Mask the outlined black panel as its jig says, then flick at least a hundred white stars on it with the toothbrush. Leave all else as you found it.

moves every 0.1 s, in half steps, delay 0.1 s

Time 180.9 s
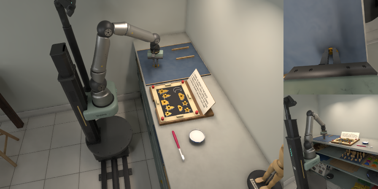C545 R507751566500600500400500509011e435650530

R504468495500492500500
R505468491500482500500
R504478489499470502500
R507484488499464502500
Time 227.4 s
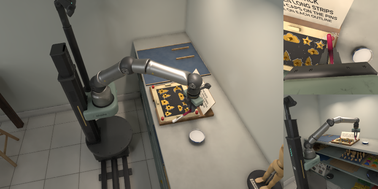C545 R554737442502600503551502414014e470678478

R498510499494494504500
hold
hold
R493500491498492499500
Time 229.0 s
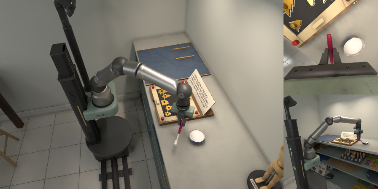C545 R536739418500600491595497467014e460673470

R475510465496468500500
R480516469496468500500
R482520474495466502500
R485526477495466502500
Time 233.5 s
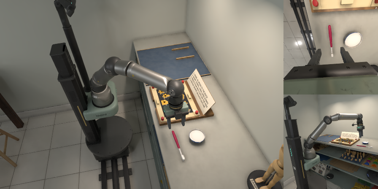C545 R528724406504599485598500521060e452669467

done
